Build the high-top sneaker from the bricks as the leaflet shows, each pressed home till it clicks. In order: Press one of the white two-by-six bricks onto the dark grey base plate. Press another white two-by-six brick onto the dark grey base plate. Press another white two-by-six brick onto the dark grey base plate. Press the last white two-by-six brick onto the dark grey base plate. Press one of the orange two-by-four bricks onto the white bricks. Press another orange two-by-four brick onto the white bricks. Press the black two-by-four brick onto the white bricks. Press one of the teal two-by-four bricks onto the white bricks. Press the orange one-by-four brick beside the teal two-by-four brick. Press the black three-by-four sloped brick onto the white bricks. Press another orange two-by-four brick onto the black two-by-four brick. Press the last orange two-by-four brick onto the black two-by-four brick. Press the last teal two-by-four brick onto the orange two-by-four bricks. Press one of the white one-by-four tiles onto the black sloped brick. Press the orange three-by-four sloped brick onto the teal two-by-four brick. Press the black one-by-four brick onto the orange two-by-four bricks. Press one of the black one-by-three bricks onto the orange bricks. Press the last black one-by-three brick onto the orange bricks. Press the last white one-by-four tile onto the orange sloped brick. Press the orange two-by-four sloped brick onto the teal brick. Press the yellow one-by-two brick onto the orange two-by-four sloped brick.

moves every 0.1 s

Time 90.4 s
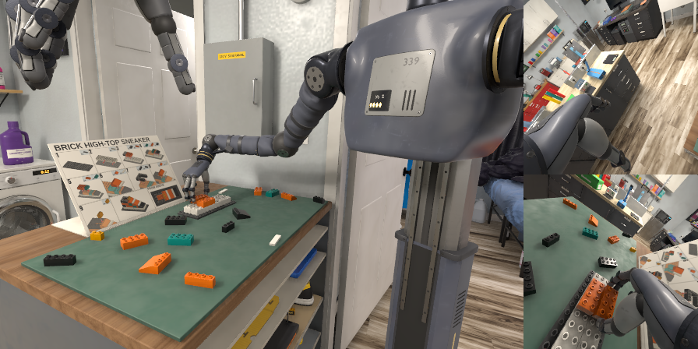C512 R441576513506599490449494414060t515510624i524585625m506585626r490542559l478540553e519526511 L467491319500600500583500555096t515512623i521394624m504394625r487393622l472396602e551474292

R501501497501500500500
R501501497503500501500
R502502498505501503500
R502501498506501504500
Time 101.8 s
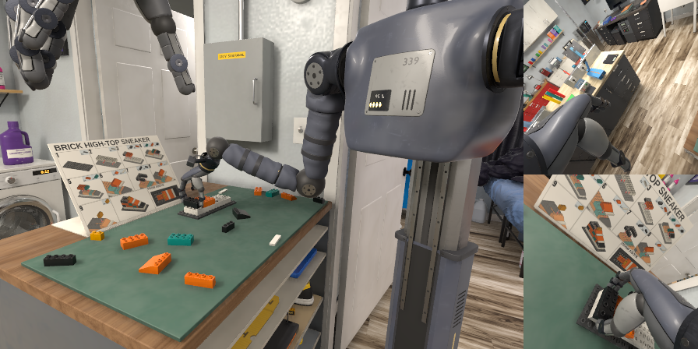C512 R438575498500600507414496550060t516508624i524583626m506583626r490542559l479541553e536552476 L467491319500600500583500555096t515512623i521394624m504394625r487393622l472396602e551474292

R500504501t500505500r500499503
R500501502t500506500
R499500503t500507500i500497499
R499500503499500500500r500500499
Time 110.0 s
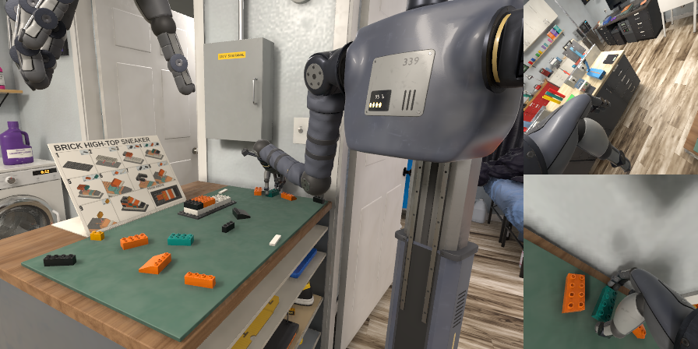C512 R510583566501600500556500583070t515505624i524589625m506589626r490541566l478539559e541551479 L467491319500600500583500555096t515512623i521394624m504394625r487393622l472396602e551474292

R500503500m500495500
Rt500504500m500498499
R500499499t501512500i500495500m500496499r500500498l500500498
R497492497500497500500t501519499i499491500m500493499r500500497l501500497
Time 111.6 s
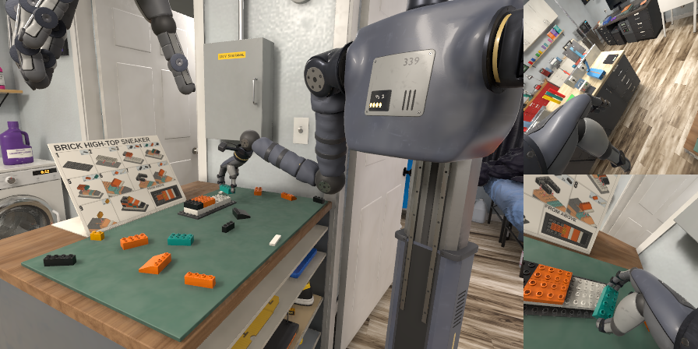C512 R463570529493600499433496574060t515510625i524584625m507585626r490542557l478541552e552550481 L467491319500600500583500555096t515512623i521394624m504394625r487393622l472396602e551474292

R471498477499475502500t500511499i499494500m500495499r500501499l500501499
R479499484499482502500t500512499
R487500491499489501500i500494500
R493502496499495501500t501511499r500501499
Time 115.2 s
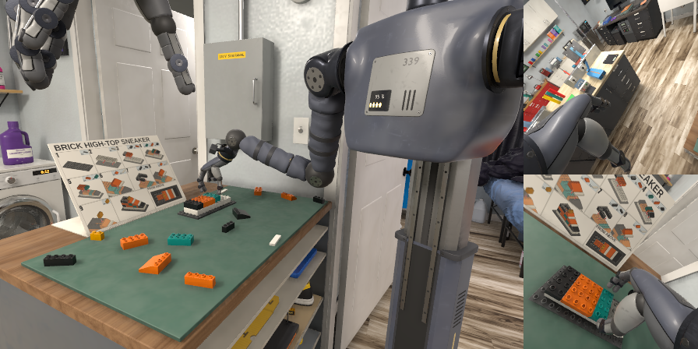C512 R451571520500600500414500550054t515512624i524582626m507581625r490540566l479539559e546547488 L467491319500600500583500555096t515512623i521394624m504394625r487393622l472396602e551474292

Rt500511500i500489500m500488500
Rt500510500i500488500m500488500
Rt500509500i500487500m500488500
Rt500510500i500491500m500495500
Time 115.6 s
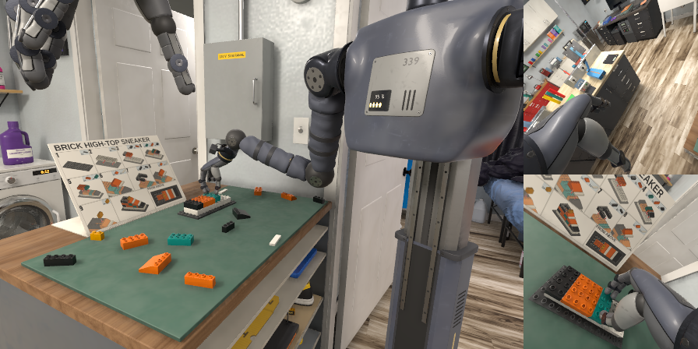C512 R451571520500600500414500550027t515524624i524567626m507566625r490540566l479539559e546547488 L467491319500600500583500555096t515512623i521394624m504394625r487393622l472396602e551474292

Rt500508500i500494500m500495500
Rt501509498i499494498m500494498r500500499
Rt500502500i500498500m500497500r500501500
Rt501508498i499495499m499496499r500500499
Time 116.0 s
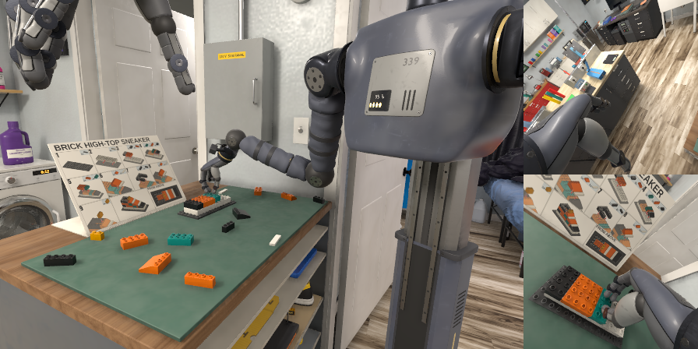C512 R451571520500600500414500550015t515532624i523562625m507562625r490540566l479539559e546547488 L467491319500600500583500555096t515512623i521394624m504394625r487393622l472396602e551474292

R501499500t502517494i499491497m499493497r500500497l500500498
Rt500499500i500501500m500501500r500500501l500500501
Rt499493502r500500501l500500501
hold
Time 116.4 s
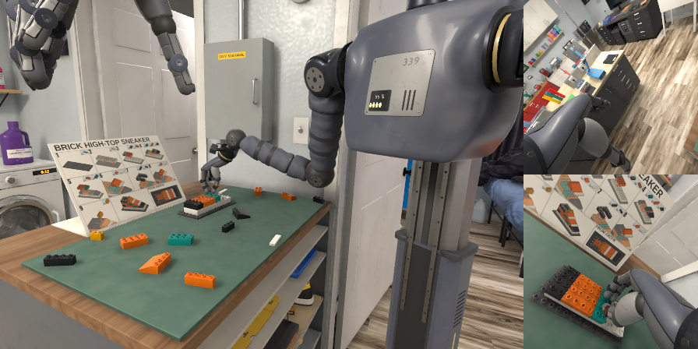C512 R451571520500600500414500550012t515534623i523561625m506561624r490540566l479539560e546547488 L467491319500600500583500555096t515512623i521394624m504394625r487393622l472396602e551474292

Rm500502501
hold
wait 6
R500502500
R500505500
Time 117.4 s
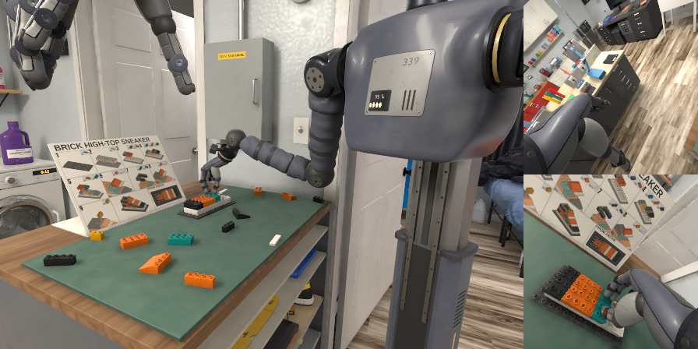C512 R451571520500600500414500550016t515531624i523562625m506563625r490540566l478539560e546547488 L467491319500600500583500555096t515512623i521394624m504394625r487393622l472396602e551474292

R500510500
R501515500
R502517499500500499500
R502520499
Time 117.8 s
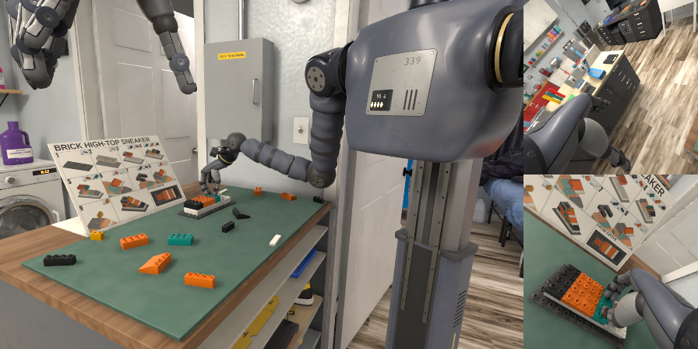C512 R451573520498600501414498550015t515532624i523562625m506562624r490540566l478539560e546547487 L468491318500600500583500555096t515512623i521394624m504394625r487393622l472396602e551474292

R501519500m500501502
Ri501501501
Rt501502500i501500500m500501501l500500499
R501516500t501506498i500498499m500499500r500501498l500500498
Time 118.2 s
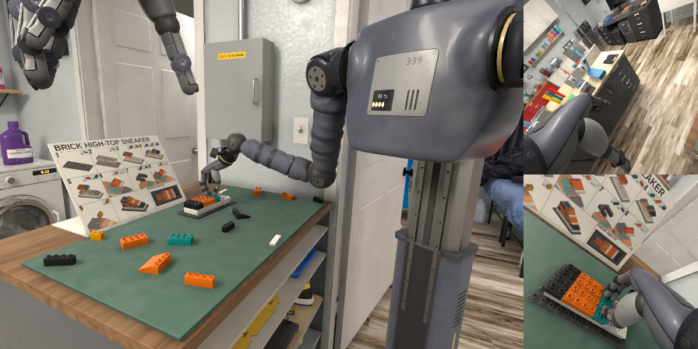C512 R451574520498600501414498550015t515531624i524561625m506562624r490540566l478539559e546547487 L468491318500600500583500555096t515512623i521394624m504394625r487393622l472396602e551474292

R501507500r500500497l501500497
R501498500t501506499r500500498
R502491500t500498501i500503501m500504502l501500499
R502485499t500486502i500512501m500512501r500500501l500500501
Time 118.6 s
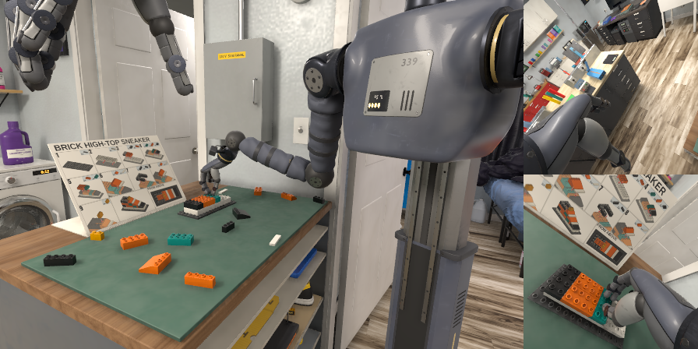C512 R451572520500600500414500550013t515535623i524562625m506564625r490540564l479539557e546547488 L467491319500600500583500555096t515512623i521394624m504394625r487393622l472396602e551474292

R502484499t500479502i500518501m500517501r500500502l500500502
R501487500t500481501i500515500m500514500
R499493500r500500502l500500502
Rl500500501
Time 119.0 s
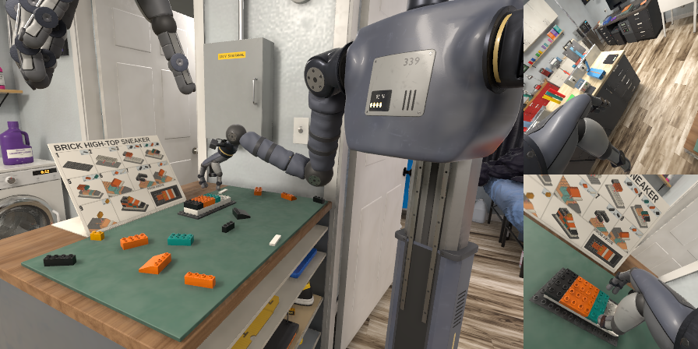C512 R451567520500600500414500550050t515515625i524579625m506580625r490540566l479539559e545546490 L467491319500600500583500555096t515512623i521394624m504394625r487393622l472396602e551474292

hold
hold
hold
Rt500497500i499504501m500495498
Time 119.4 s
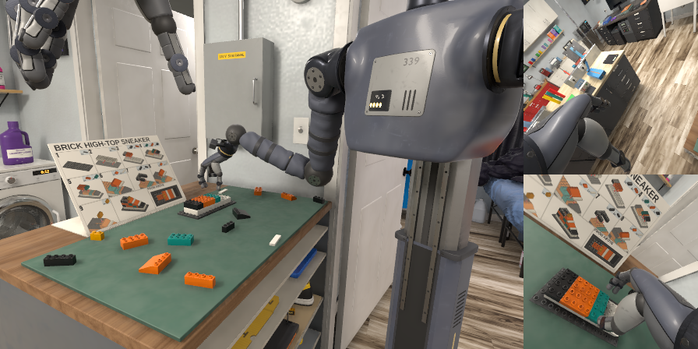C512 R451567520500600500414500550051t515514625i524579625m506580625r490540566l479539560e545546490 L467491318500600500583500555096t515512623i521394624m504394625r487393622l472396602e551474292

Rt500490501i497513502m499482489
Rt500481500i495520500m499469471
Rt500478498i494521497m500470458
Rt500484498i494513497m501484464
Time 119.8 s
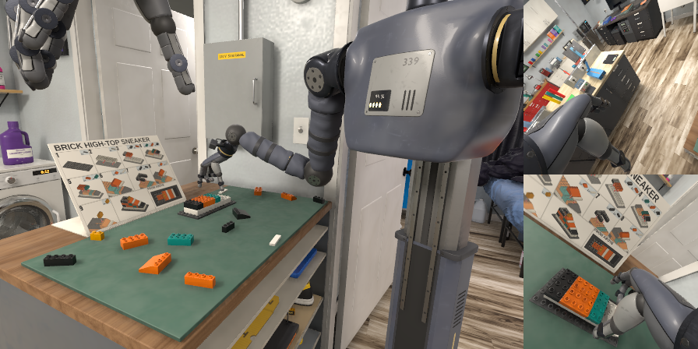C512 R451567520500600500414500550065t515493624i518602625m505546589r490540566l479539560e545546490 L467491319500600500583500555096t515512623i521394624m504394625r487393622l472396602e551474292

Rt500491498i496507498m501494478
hold
Rm500499496
R501500499t500505501i500496501
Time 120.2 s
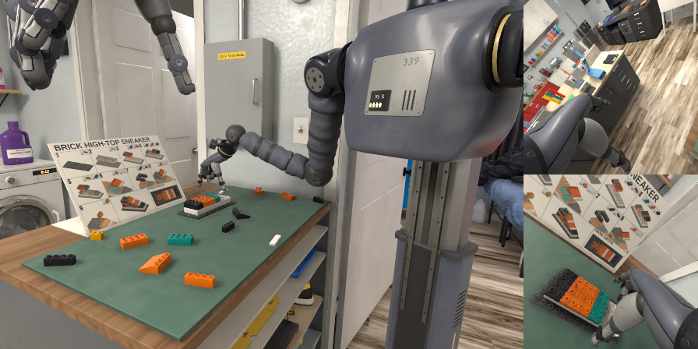C512 R451567520500600500414500550071t515488623i515605624m506544575r490540566l479539560e545546490 L467491319500600500583500555096t515512623i521394624m504394625r487393622l472396602e551474292

R502500491t500512501i500489501
R503500481500499500500i500488501
R504499467500498500500t500508501i500491500
R506499455500497500500t500506500
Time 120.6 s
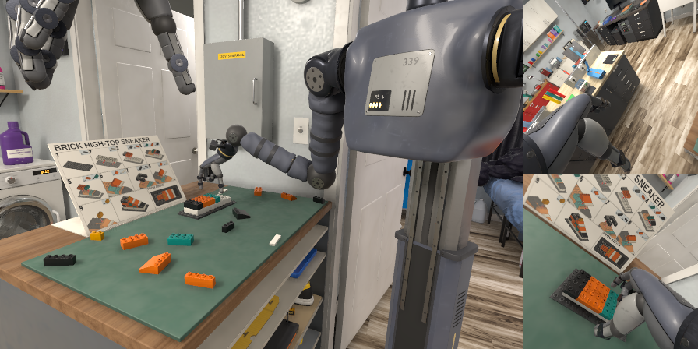C512 R452567509500600500413500549053t515500625i515591626m506544574r490540566l479539560e546548486 L467491319500600500583500555096t515512623i521394624m504394625r487393622l472396602e551474292

R507500447500496500500t500506500i500497500e512505486
R508500443500496500500t500515500i500488500m500500498r500500498l500500498e513501495
R509501442500496500500t500503500i500497500m501500500r500500499l501500500e511497504
R509502442499496500500t500497500i500502500m500500501r499500500e506500500
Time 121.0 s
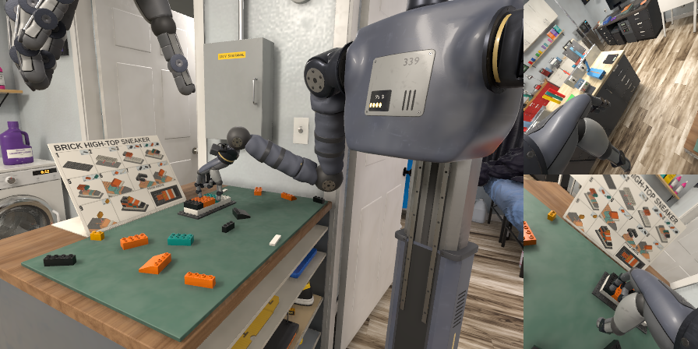C512 R455567484500600501410499543039t515510625i515585626m506544573r490540565l479539559e551549483 L467491318500600500583500555096t515512623i521394624m504394625r487393622l472396602e551474292

R508502441499496500500m500500501r500500501l500500501e500500501
R507502441499496500500e495502497
R508503442500496499500e492504491
R508503441500496499500e488505491
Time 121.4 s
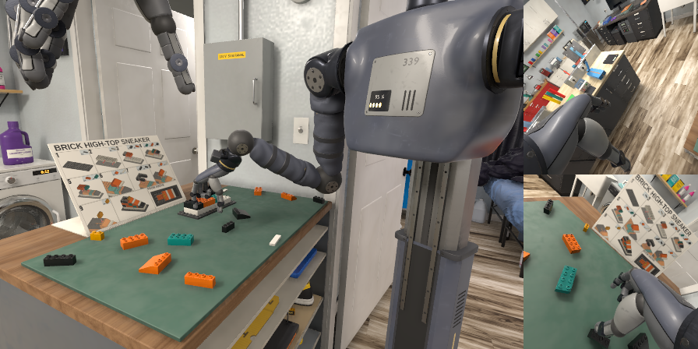C512 R458568459500600501408500538048t515504625i515589626m506544574r490540566l478539560e550550481 L467491319500600500583500555096t515512623i521394624m504394625r487393622l472396602e551474292

R508504441499496500500e487506486
R508505442499496500500e486508483
R508506442499496500500e481507484
R508506441500495500500e480506481
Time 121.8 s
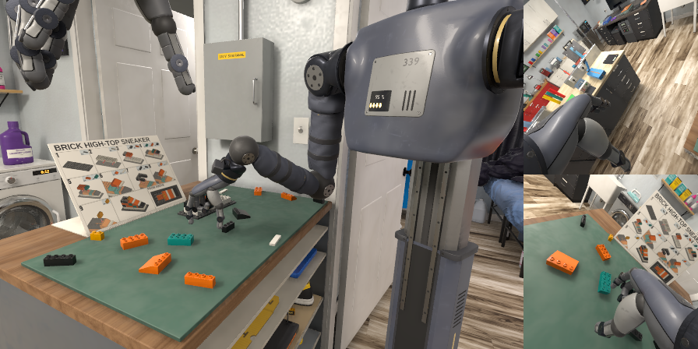C512 R462571433499600500405499533048t515503625i515589626m506544574r490540566l478539560e543553475 L467491319500600500583500555096t515512623i521394624m504394625r487393622l472396602e551474292

R508507441500495500500e477505480
R508507442499496499500e478505476
R508507444499496499500e476503476
R508507447500496500500e480502473
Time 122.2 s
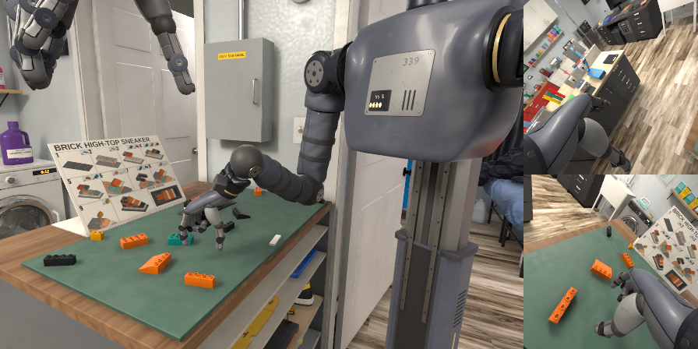C512 R465574408500600500404500526048t515503625i515589626m506544574r490540566l478539560e533555465 L467491319500600500583500555096t515512623i521394624m504394625r487393622l472396602e551474292

R506507456500497500500e489502472
R505505464499498500500e496502474
R504503474499498500500
R503503483
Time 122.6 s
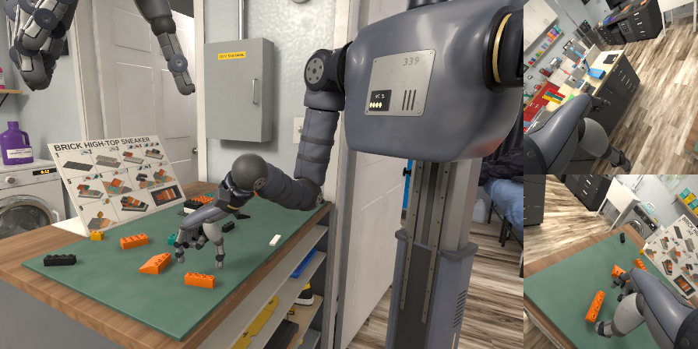C512 R466576394500600500403499524048t515503625i515589626m506544574r490540566l478539560e529555454 L467491318500600500583500555096t515512623i521394624m504394625r487393622l472396602e551474292

R501504492
R501504497
R500503500
hold
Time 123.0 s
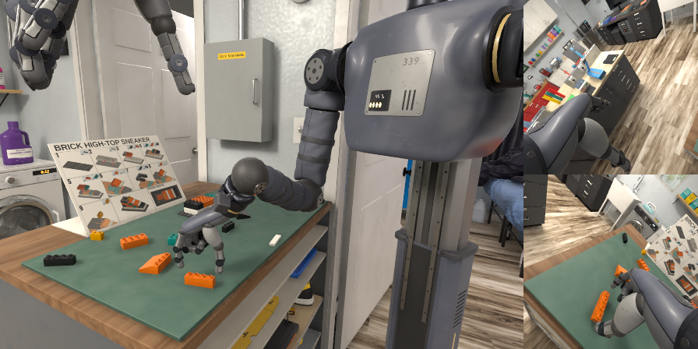C512 R467577392500600500403500523048t515503625i515589626m506544574r490540566l478539560e530556452 L467491319500600500583500555096t515512623i521394624m504394625r487393622l472396602e551474292

hold
hold
R501507501
R501514501
R501515500500499500500e499500506
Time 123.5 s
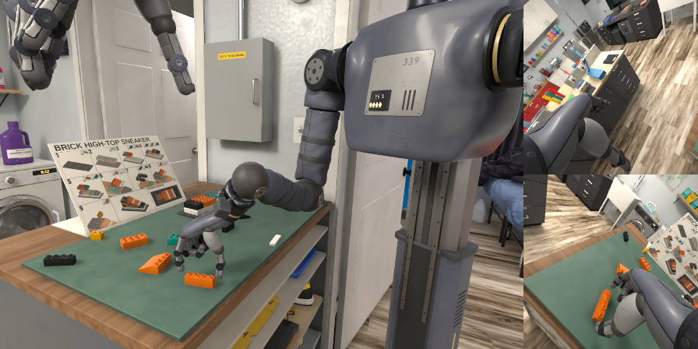C512 R467580392500600500403500523048t515503625i515589626m506544574r490540566l478539560e531556453 L467491319500600500583500555096t515512623i521394624m504394625r487393622l472396602e551474292

R500511500t500504500i500497500e494499507
R499506500i500496500e492498506
R500503500t500504500e491498505
Rt500504500i500496500e491498504
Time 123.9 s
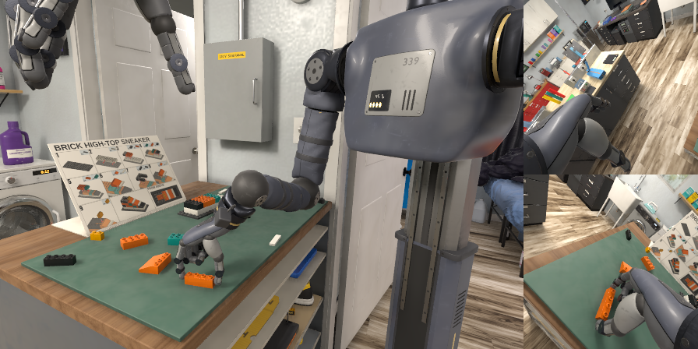C512 R467584392500600500403500523043t515507625i515586626m506544574r490540566l478539560e528555456 L467491319500600500583500555096t515512623i521394624m504394625r487393622l472396602e551474292

R500499501t500510500i500491500m500500499r500500499l500500499
R499491505t500502500i500498500m500499500r499500500l501500500e494498505
R499483512500501500500t500510499i500491499m500500499r500500499l501500499e497499507
R497478527500502500500t501522497i502478497m500500497r500500497l501501498e504499515
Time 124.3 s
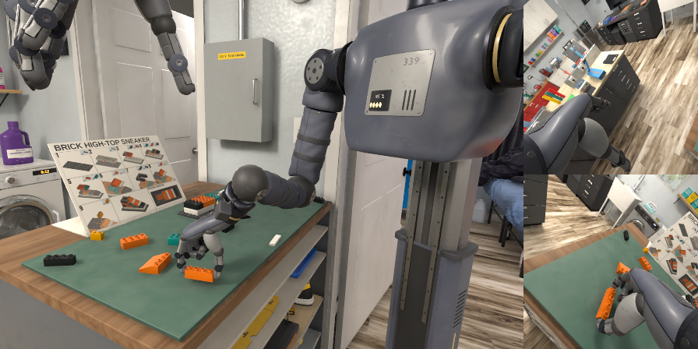C512 R466580395500600500403500523040t515509625i515584626m506543574r490540566l479539559e526555459 L467491318500600500583500555096t515512623i521394624m504394625r487393622l472396602e551474292

R496477542499503500500t502530495i503471495m500500497l501500497
R495484554499503501500t501523497i502477497m500500497r500500497
R494492561499504501500t501518498i501481498m500500497r500500497l500500498
R494496563499504501500t501513499i501486499m500500497l500500498
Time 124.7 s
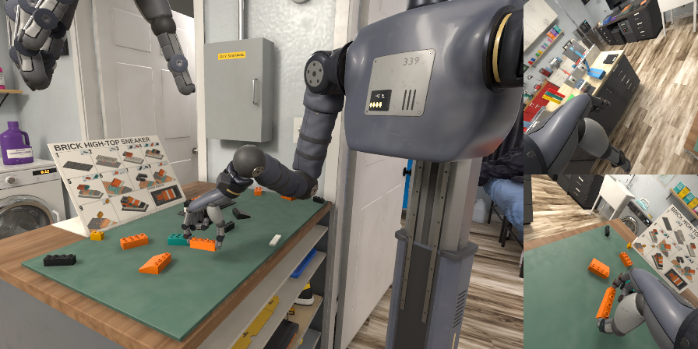C512 R465573417499600498404499528038t515510624i515583625m506544570r490540562l479539556e531552475 L467491319500600500583500555096t515512623i521394624m504394625r487393622l472396602e551474292

R494496563499504501500t501510499i501490499m500500497r500500497l500500498e517481552
R494496563499504501500t501507500i501492500m500500497r500500497l500501498e518477550
R493496562499504501500t500506500i500494500m500500497r500501498l500501498e522475546
R494496562500504501500t500505500i500495500m500501499e525473541
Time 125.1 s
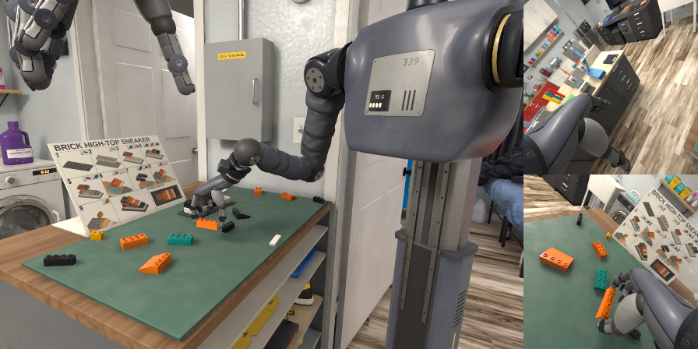C512 R462571444497600496406499533039t515509624i515584625m506544566r490540559l479540553e540542497 L467491319500600500583500555096t515512623i521394624m504394625r487393622l472396602e551474292

R494496563500504502500t500504500i500496500m500500501r499502501l500500501e527472536
R494496563499505502500t500506500i500494500e528472530
R494496563499505501500t500508500i500492500l500500501e527472524
R494496563500504501500t500509500i501491500m500500499r500501499l500501499e525474520
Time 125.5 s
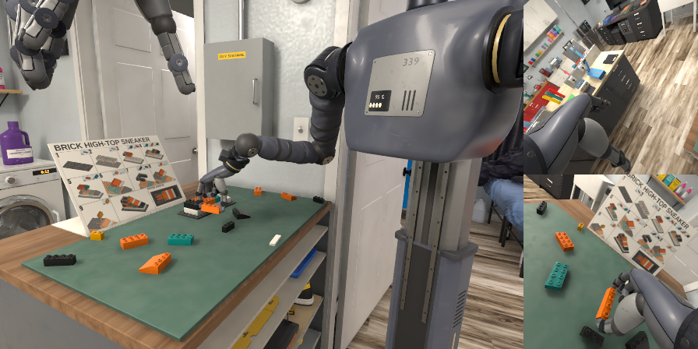C512 R460570471495600495408498539040t515509624i515584625m506544567r490542560l478540554e552530510 L467491319500600500583500555096t515512623i521394624m504394625r487393622l472396602e551474292

R493496563500504502500t500509500m500501498r500501498e522476516
R493496563499504502500t500510499i501490499r500501497l501501498e519478514
R494496563499505502500t501511499i501489499m500501498e516488505
R494497562500505501500m500500498l500501498e513502495
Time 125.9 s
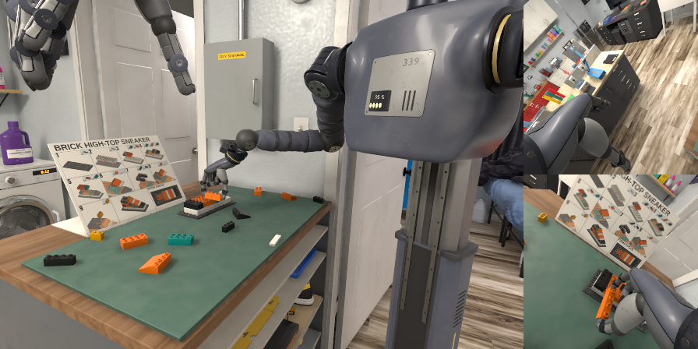C512 R457568499493600494411496545040t515509624i515583625m506545565r490543557l479541552e560521516 L467491319500600500583500555096t515512623i521394624m504394625r487393622l472396602e551474292

R494499558500504501500t501510500i501491500m500500498r500500499e508503495
R495501550500503501500t500508500i500493500m500500499e503505495
R497503541500503501500t500506500i500494500m500500501r500500501l501499501e500505496
R498505528500502501500i500494500m500500502r500499502l501499502e499503498
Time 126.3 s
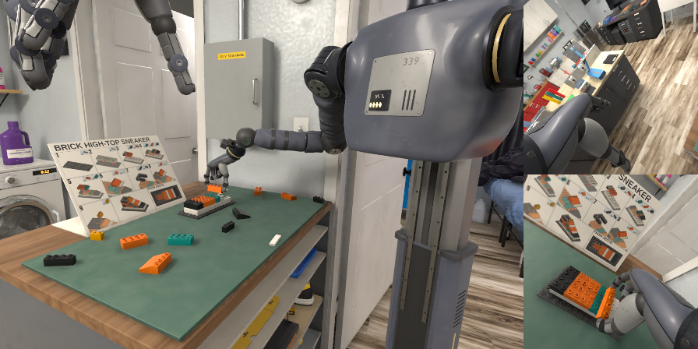C512 R455568521491599493413496549040t515509624i515584626m506545563r490543557l478542551e562523514 L467491319500600500583500555096t515512623i521394624m504394625r487393622l472396602e551474292

R498507518t500508500i500492500
R499507509t501509500i501491500
R500505502t501511499i501488499m500500499r500501499l500500499
R500503499t501513499i501487499r500501498
